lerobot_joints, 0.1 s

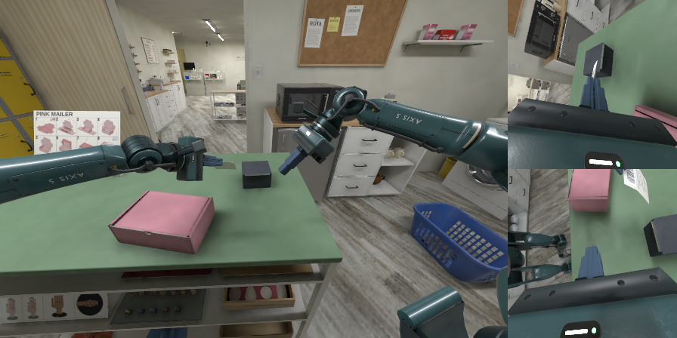R joints 109 68 -95 102 -52 72 -47, 455 -222 1071, 11 63 -77, 98 -17 0, 0. L joints 101 27 -100 92 -96 23 -53, 579 -62 1055, 48 -74 -47, -52 19 -83, 0. Torso joints 356. Base. Head -18 31. Camera 115 -27 1306, 81 -26 -52, -31 -95 0
{"right_j1.pos": 109.0, "right_j2.pos": 67.6, "right_j3.pos": -95.4, "right_j4.pos": 102.5, "right_j5.pos": -51.9, "right_j6.pos": 71.7, "right_j7.pos": -46.8, "right_grip.pos": 0, "left_j1.pos": 100.6, "left_j2.pos": 27.1, "left_j3.pos": -100.3, "left_j4.pos": 92.5, "left_j5.pos": -96.1, "left_j6.pos": 23.0, "left_j7.pos": -53.2, "left_grip.pos": 0, "t1.pos": 355.5, "forward.pos": 0.0, "left.pos": 0.0, "turn_left.pos": 0.0, "pan.pos": -17.9, "tilt.pos": 31.4}

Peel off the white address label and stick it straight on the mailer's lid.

{"right_j1.pos": 109.0, "right_j2.pos": 67.6, "right_j3.pos": -95.4, "right_j4.pos": 102.5, "right_j5.pos": -52.0, "right_j6.pos": 71.7, "right_j7.pos": -46.7, "right_grip.pos": 0, "left_j1.pos": 99.9, "left_j2.pos": 35.6, "left_j3.pos": -98.0, "left_j4.pos": 97.9, "left_j5.pos": -86.6, "left_j6.pos": 25.1, "left_j7.pos": -65.2, "left_grip.pos": 0, "t1.pos": 355.5, "forward.pos": 0.0, "left.pos": 0.0, "turn_left.pos": 0.0, "pan.pos": -17.8, "tilt.pos": 31.5}
